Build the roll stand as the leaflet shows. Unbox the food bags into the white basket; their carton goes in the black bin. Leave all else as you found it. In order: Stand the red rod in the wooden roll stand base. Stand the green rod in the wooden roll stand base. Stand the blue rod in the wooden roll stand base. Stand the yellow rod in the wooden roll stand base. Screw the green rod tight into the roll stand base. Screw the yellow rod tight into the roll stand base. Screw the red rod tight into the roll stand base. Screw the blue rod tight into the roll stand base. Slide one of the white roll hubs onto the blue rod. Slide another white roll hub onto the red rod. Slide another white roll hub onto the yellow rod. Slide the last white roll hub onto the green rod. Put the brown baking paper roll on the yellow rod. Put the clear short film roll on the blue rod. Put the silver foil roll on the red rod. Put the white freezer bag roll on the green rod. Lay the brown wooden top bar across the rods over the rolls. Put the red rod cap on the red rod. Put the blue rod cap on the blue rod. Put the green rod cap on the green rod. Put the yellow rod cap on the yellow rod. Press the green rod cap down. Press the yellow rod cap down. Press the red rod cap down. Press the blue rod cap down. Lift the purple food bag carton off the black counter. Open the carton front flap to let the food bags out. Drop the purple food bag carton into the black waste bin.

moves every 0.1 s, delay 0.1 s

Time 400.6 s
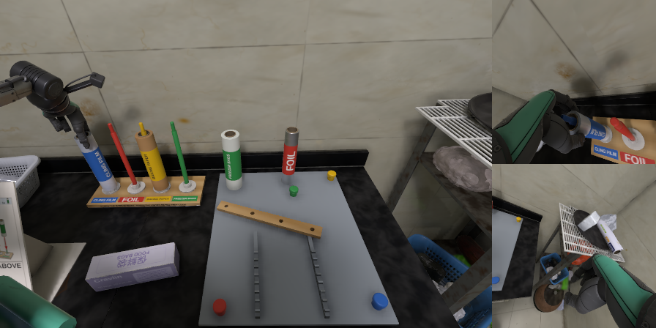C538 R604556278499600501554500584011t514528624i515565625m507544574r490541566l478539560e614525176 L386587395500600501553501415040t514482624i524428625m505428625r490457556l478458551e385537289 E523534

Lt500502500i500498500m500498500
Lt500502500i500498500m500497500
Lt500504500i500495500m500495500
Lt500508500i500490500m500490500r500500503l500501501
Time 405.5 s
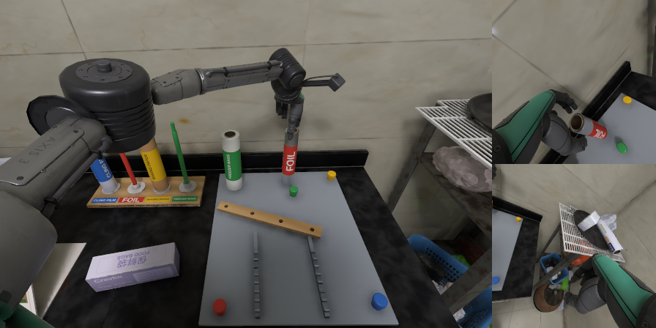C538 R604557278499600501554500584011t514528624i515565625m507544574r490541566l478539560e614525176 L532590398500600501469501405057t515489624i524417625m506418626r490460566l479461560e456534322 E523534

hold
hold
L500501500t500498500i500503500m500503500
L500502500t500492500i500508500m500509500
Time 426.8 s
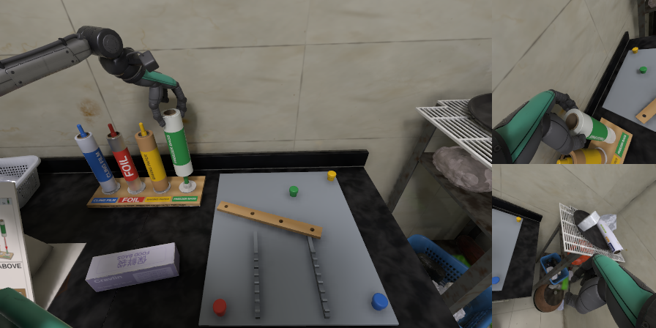C538 R604557278499600501554500584011t514528624i515565625m507544574r490541566l478539560e614525176 L450575393500600501446501416046t515483624i524423625m506423625r490458556l478458551e393533300 E523534

L500511499
hold
L500501499
hold
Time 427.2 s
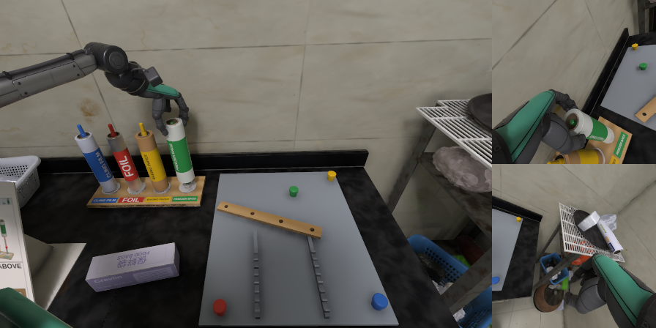C538 R604557278499600501554500584011t514528624i515565625m507544574r490541566l478539560e614525176 L450579393500600501446501416046t515483624i524423625m506423625r490458556l478458551e393534300 E523534

hold
L499502500
L499504500
L499505501
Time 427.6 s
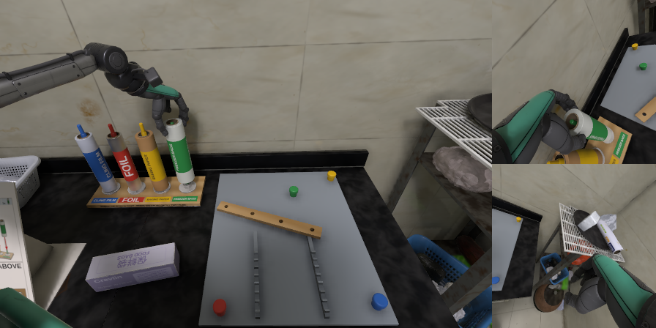C538 R604557278499600501554500584011t514528624i515565625m507544574r490541566l478539560e614525176 L450580393500600501446501416046t515483624i524423625m506423625r490458556l478458551e393534300 E523534

L499504501
L499504500
L498503500
hold
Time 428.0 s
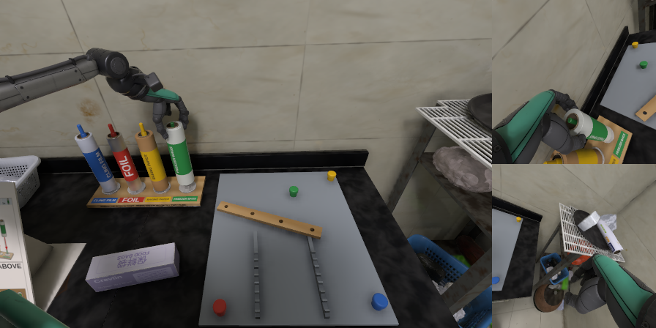C538 R604557278499600501554500584011t514528624i515565625m507544574r490541566l478539560e614526176 L449582393500600501446501416046t515483624i524423625m506423625r490458556l478458551e393534300 E523534

L499501500
hold
hold
hold
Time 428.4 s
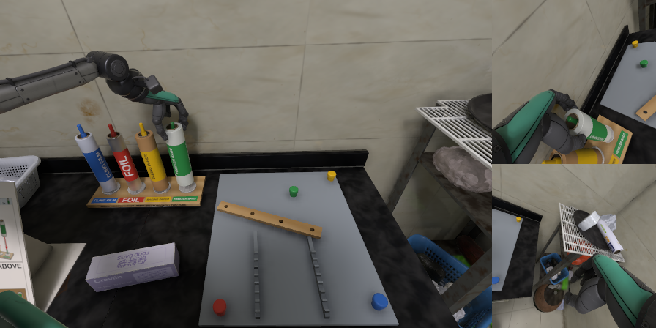C538 R604557278499600501554500584011t514528624i515565625m507544574r490541566l478539560e614525176 L449582393500600501446501416046t515483624i524423625m506423625r490458556l478458551e393535300 E523534

hold
L501500499
L502501499
L501502499
L501502500
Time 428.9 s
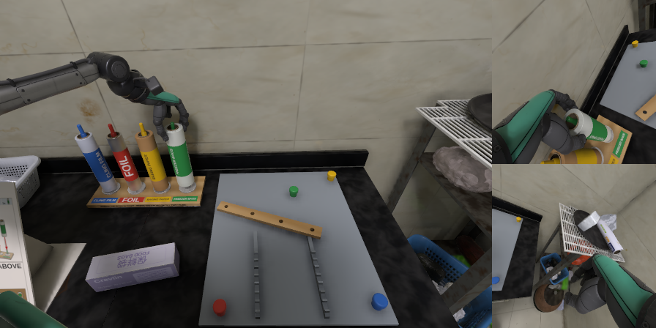C538 R604557278499600501554500584011t514528624i515565625m507544574r490541566l478539560e614525176 L449583393500600501446501416046t515483624i524423625m506423625r490458556l478458551e393535300 E523534

L500503500
L500503500
L500503499
hold
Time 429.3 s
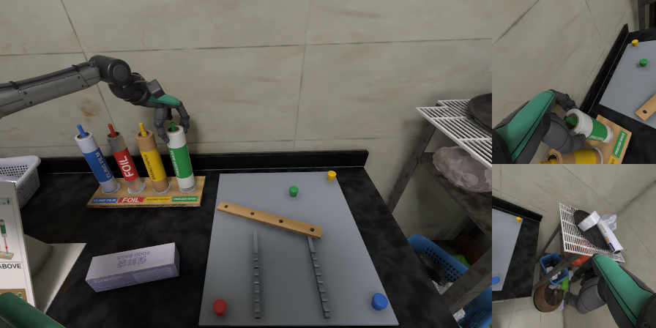C538 R604557278499600501554500584011t514528624i515565625m507544574r490541566l478539560e614525176 L449585393500600501446501416046t515483624i524423625m506423625r490458556l478458551e393535300 E523534

hold
L500499500
hold
hold
L500503500
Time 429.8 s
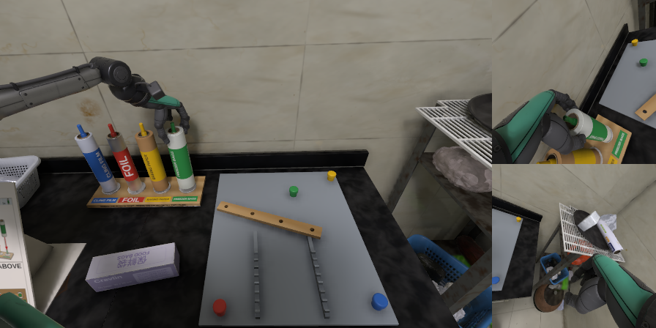C538 R604557278499600501554500584011t514528624i515565625m507544574r490541566l478539560e614525176 L449585393500600501446501416046t515483624i524423625m506423625r490458556l478458551e393535300 E523534

L500507500
hold
hold
L500499499
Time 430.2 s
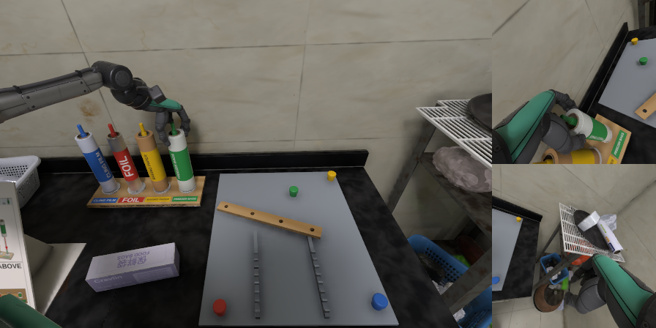C538 R604557278499600501554500584011t514528624i515565625m507544574r490541566l478539560e614525176 L449587393500600501446501416046t515483624i524423625m506423625r490458556l478458551e393535300 E523534

hold
Lt501491499i500505499m499504499r500499500
L500498500t500497500i500502500m500501500
L500497500t500501500i500499500m500499500r500501500
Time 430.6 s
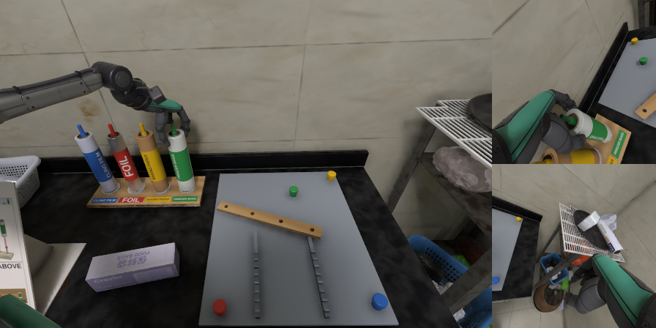C538 R604557278499600501554500584011t514528624i515565625m507544574r490541566l478539560e614525176 L449587393500600501446501416047t515484624i524423625m506422625r490457556l478458551e393536300 E523534

Lt500501500i500499500r500501500
Lt500502500i500498500m500498500
Lt500502500i500498500m500497500
Lt500505500i500495500m500494500r500500501l500501501
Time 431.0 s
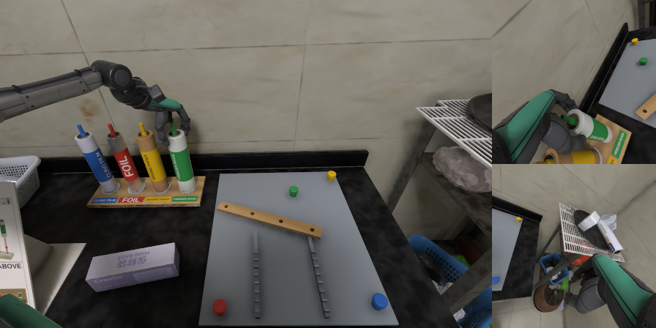C538 R604557278499600501554500584011t514528624i515565625m507544574r490541566l478539560e614526176 L449586393500600502446501416051t515486624i524421625m506420625r490458556l478458551e393535300 E523534

Lt500509500i500491500m500492500r500502503
Lr500501506l501502505
Lr500501504l501501504
L500498500t500497500i500502500m500502500r500500507l501501507
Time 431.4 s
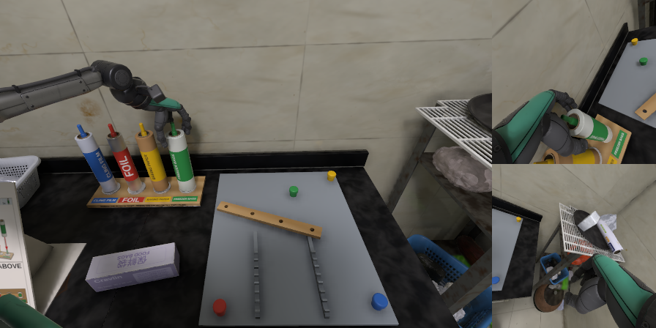C538 R604557278499600501554500584011t514528624i515565625m507544574r490541566l478539560e614525176 L449587393500600501446501416068t515495624i524412625m506412625r490460561l479460555e393535300 E523534

L500483500t500494500i500508500m500508500r500500505
L501464500i500506500m500506500
L512460493500499500500t500495500i500505500m500505500
L527470486499498500500t500496500i500504500m500504500
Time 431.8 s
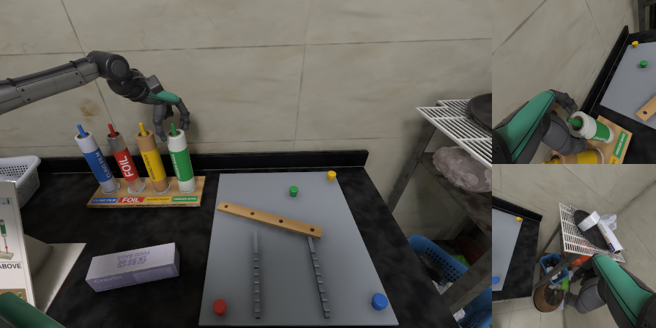C538 R604557278499600501554500584011t514528624i515565625m507544574r490541566l478539560e614526176 L451576392500600502446501416055t515489624i524419625m506419625r490460566l479461560e393534300 E523534

L538493480499497500500t500496500
L543515479500496500500t500499500i500501500m500501500e503497505
L543530478500496500500t500494500i500503500m500503500r500500499l500500499
L542533478500496500500t500501500i500501500m500500501r499500500l500500499
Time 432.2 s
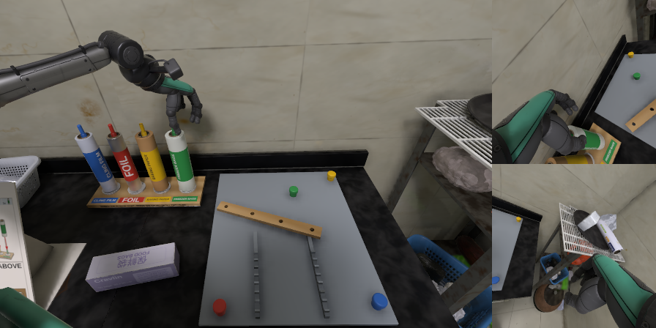C538 R604557278499600501554500584011t514528624i515565625m507544574r490541566l478539560e614526176 L465577385500600501450501413049t515485624i524422625m506422625r490460566l479461560e395532302 E523534

L541534478499496499500t500496500i500503500m500502500r500500499
L541534478499497499500t500501500i500499500m500499500r500500501l500500501
L541534478500497500500i500499500
L541534479500496500500t500501500m500499500
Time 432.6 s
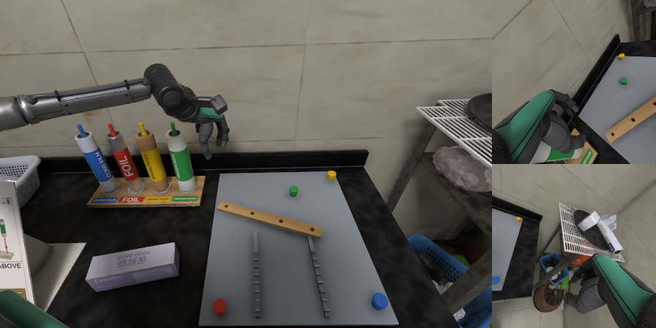C538 R604557278499600501554500584011t514528624i515565625m507544574r490541566l478539560e614525176 L484593374500600500455500411046t515483624i524423625m506423625r490460566l479461560e401535307 E523534

L541534479500496500500e525504519
L541534479500496500500r500500499e527505519
L541534479500496499500e531508519
L539535479500496499500
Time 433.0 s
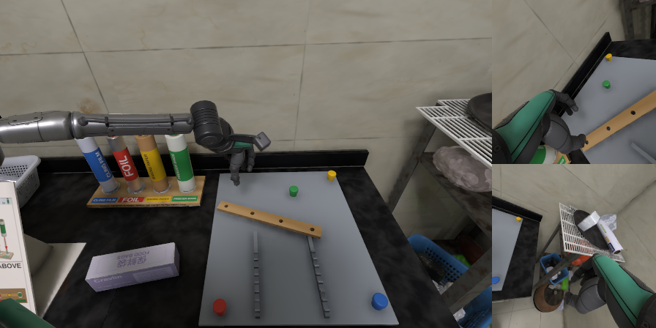C538 R603557278499600501554500584011t514528624i515565625m507544574r490541566l478539560e614525176 L501607365500600500460500409047t515484624i524423625m506422625r490460566l479461560e412537314 E523534

L531533484
L519531490500498500500
L508525495
L502518498
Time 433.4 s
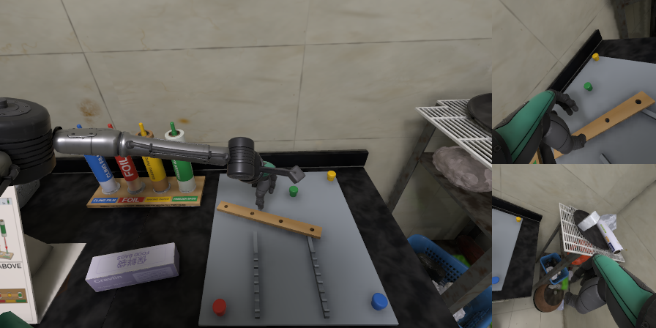C538 R603557278499600501554500584011t514528624i515565625m507544574r490541566l478539560e614525176 L510620360501600500462500407047t515484624i524423625m506422625r490460566l479461560e421543318 E523534

L500512500
L500508500
L500504500
hold
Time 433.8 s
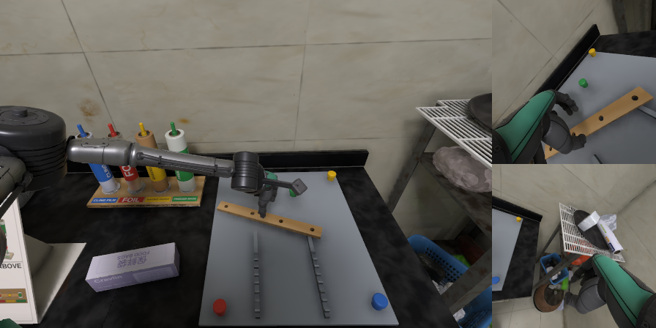C538 R604557278499600501554500584011t514528624i515565625m507544574r490541566l478539560e614526176 L511624360501600500462500407047t515484624i524423625m506422625r490460566l479461560e422545318 E523534

hold
L500510497500501500500
L500519495500502500500e504506501
L500521495500502500500e504506501
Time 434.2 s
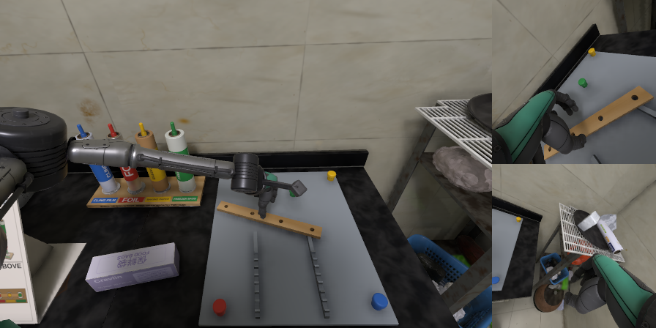C538 R604557278499600501554500584011t514528624i515565625m507544574r490541566l478539560e614526176 L510628358501600500461500408047t515484624i524423625m506422625r490460566l479461560e423546319 E523534

L501514499
L500508500
L500503500
hold
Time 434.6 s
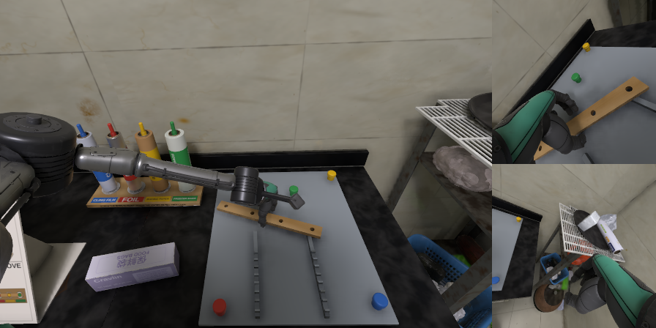C538 R603556278499600501554500584011t514528624i515565625m507544574r490541566l478539560e614525176 L511632358501600500460500408047t515484624i524423625m506422625r490460566l479461560e424547319 E523534

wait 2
L500501500
L500502500
L500503500
L500503500
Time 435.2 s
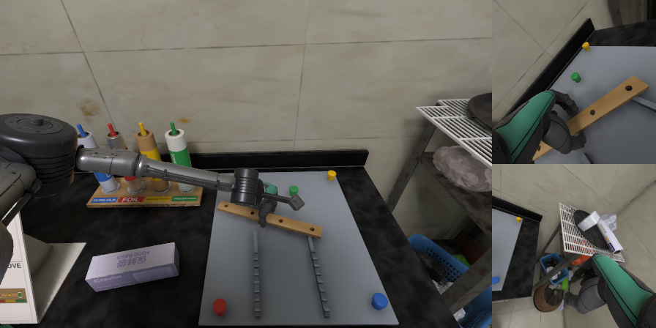C538 R603556278499600501554500584011t514528624i515565625m507544574r490541566l478539560e614525176 L511632358501600500460500408047t515484624i524423625m506422625r490460566l479461560e424548319 E523534

L500503500
L500502500
L500502500
L500503500
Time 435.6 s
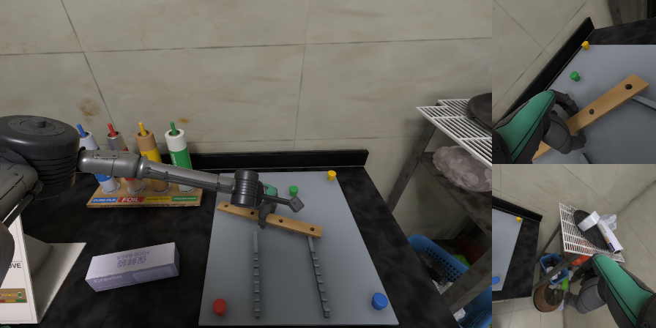C538 R603556278499600501554500584011t514528624i515565625m507544574r490541566l478539560e614525176 L511634358501600500460500408047t515484624i524423625m506422625r490460566l479461560e424549319 E523534

L500503500
L500503499
L500503499
L500503500
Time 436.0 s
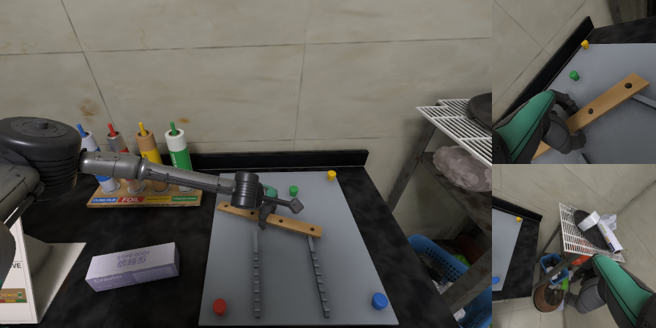C538 R603556278499600501554500584011t514528624i515565625m507544574r490541566l478539560e614525176 L511635358501600500460500408047t515484624i524423625m506422625r490460566l479461560e425549319 E523534

L499503500
L500500500
hold
L500500500
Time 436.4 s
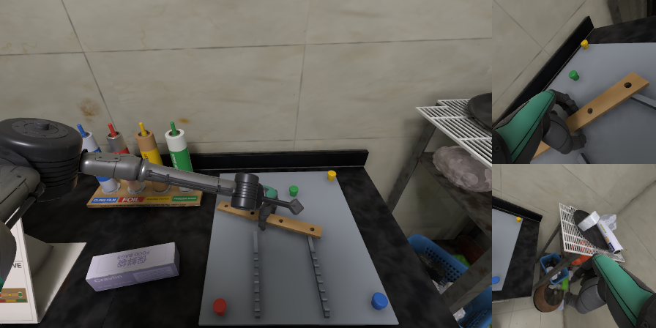C538 R603557278499600501554500584011t514528624i515565625m507544574r490541566l478539560e614525176 L511635358501600500460500408047t515484624i524423625m506423625r490460566l479461560e425549319 E523534

hold
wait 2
Lt500498500i500502500m500502500
Lt500492500i500508500m500508500
Lt500488500i500512500m500512500
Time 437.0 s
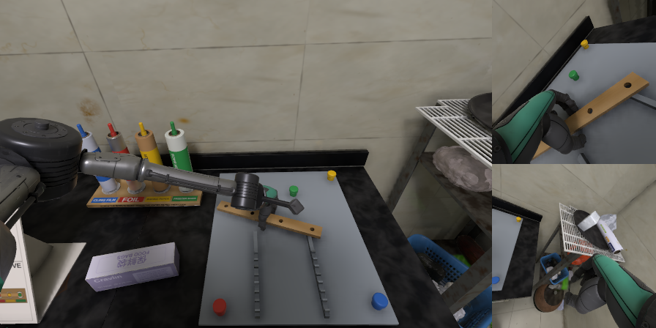C538 R603556278499600501554500584011t514528624i515565625m507544574r490541566l478539560e614525176 L511635358501600500460500408041t515481624i524426625m506425625r490460566l479461560e425549319 E523534

L499501500t500489500i500512500m500512500
Lt500491500i500506500m500505500
Lt500496499i499502499m500501499l500500499
Lt501488496i499505498m500505497r500500498l500500498
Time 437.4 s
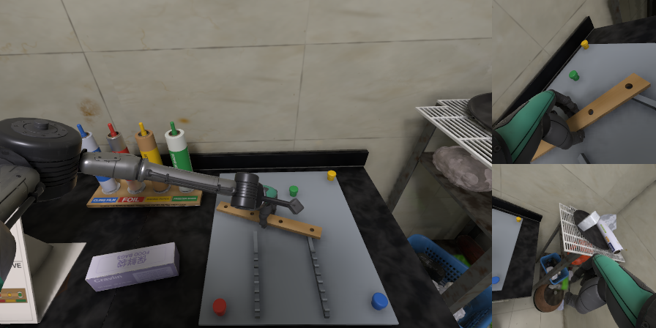C538 R603557278499600501554500584011t514528624i515565625m507544574r490541566l478539560e614525176 L511635358501600500460500408029t515476625i524432626m506432626r490460566l478461560e424549319 E523534

Lt501480494i498509497m500509496r500500497l501500497
Lt501478493i499510497m500510496r500500497
Li499512497m499511497r500500497l501499497
Lr500500497
Lt502479494m499511496r500500497l500500498
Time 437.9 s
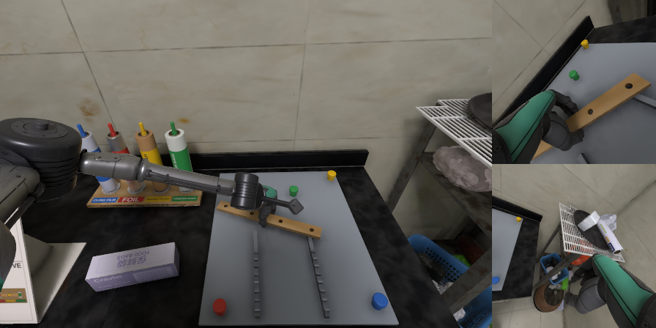C538 R603556278499600501554500584011t514528624i515565625m507544574r490541566l478539560e614525176 L511635358501600500460500408027t515475624i524433625m506433625r490460561l479460555e424549319 E523534

Li498511497r500500497l500500498
L500499499
L500492499r500499498l500499498
L499481500
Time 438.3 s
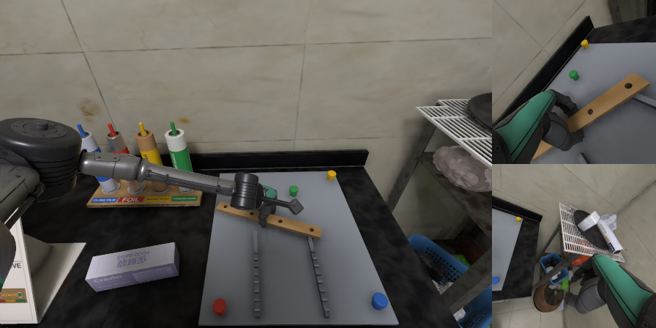C538 R603557278499600501554500584011t514528624i515565625m507544574r490541566l478539560e614525176 L510634358501600500460500408027t515475624i524433625m506433625r490460558l479460553e424549318 E523534

L490468500500499500500
L478459500500498500500r500499498l500499498
L466458499500497500500
L459460500500496500500e461481480
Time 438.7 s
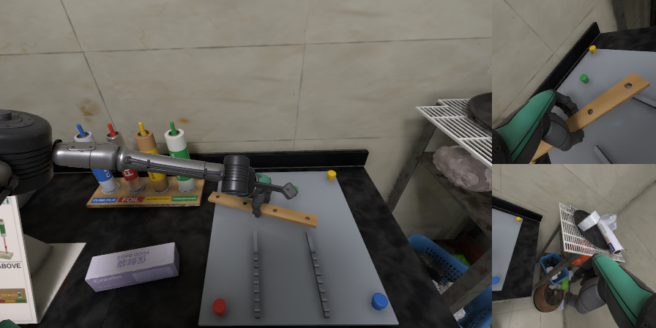C538 R603557278499600501554500584011t514528624i515565625m507544574r490541566l478539560e614525176 L500618358501600500463501407027t515475624i524433625m506433625r490458556l478458551e414543315 E523534

L455462501500495500500r499498499e461483476
L455462502499495500500
L455463504499495500500
L454463506500495501500
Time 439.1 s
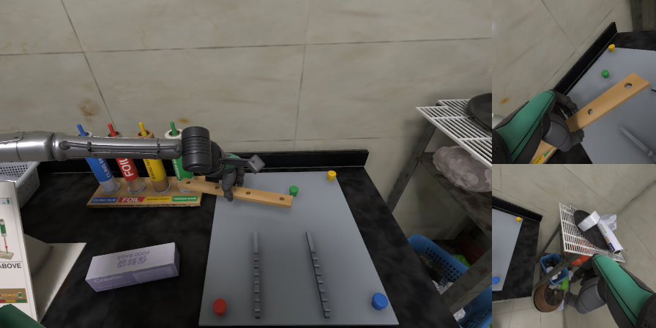C538 R604557278499600501554500584011t514528624i515565625m507544574r490541566l478539560e614526176 L484604360501600500469501405027t515475624i524433625m506433625r490457555l478458551e398538304 E523534

L454463508500495501500
L455464510499495500500
L456463512499495500500
L456463514500495500500
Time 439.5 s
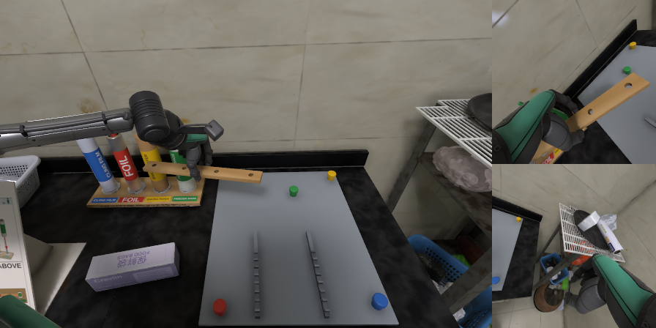C538 R604557278499600501554500584011t514528624i515565625m507544574r490541566l478539560e614526176 L463587365501600500477501403027t515475624i524433625m506433625r490457555l478458551e387537293 E523534

L457464516500495500500
L456466519500495501500
L456469521500495501500
L455471524500495500500
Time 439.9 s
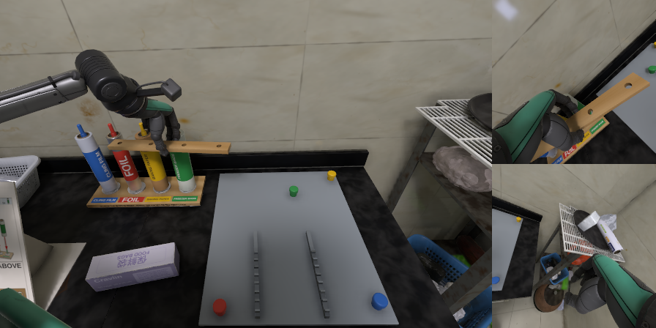C538 R604557278499600501554500584011t514528624i515565625m507544574r490541566l478539560e614526176 L445574373501600500484501401027t515475624i524433625m506433625r490457555l478458551e383537287 E523534

L455474527500494500500
L455477529500494500500
L456482532500494501500
L457487534501494501500
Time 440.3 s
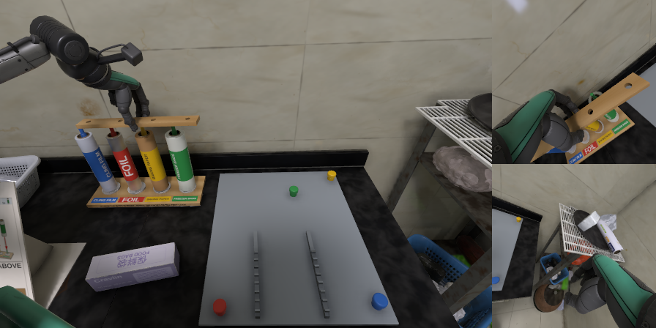C538 R604557278499600501554500584011t514528624i515565625m507544574r490541566l478539560e614526176 L427565386500600500493500400027t515475624i524433625m506433625r490457555l478458551e384535288 E523534

L464496529501495501500
L474504523501496500500
L486510513
L495513505
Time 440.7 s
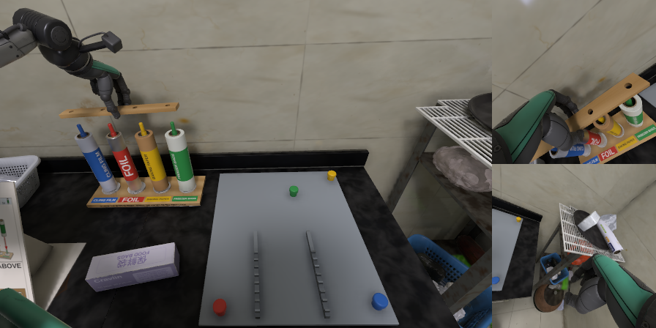C538 R604557278499600501554500584011t514528624i515565625m507544574r490541566l478539560e614526176 L418566394501600500497501400027t515475624i524433625m506433625r490457555l478458551e386535291 E523534

L499511500
L500508499
L500504499
hold
